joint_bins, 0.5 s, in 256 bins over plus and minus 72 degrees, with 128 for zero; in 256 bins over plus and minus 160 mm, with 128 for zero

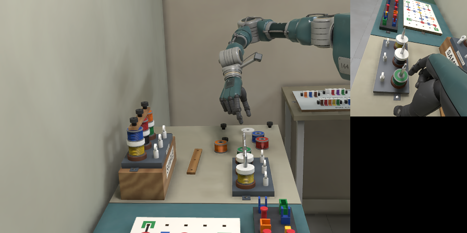R joints 87 76 -100 123 98 -40 8, 424 -146 153, -21 27 -94, 78 62 0, 45, tips 15 5 125, 15 88 126, 6 44 74, -10 40 66, -22 39 59. Torso joints 700. Base. Camera 1220 1091 620, -38 -87 -30, -91 42 -6

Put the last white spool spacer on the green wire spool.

114 158 124 128 151 131 79 121 128 128 128 128 128 128 128 128 128 128 128 128 128 128 128 128 128 128 128
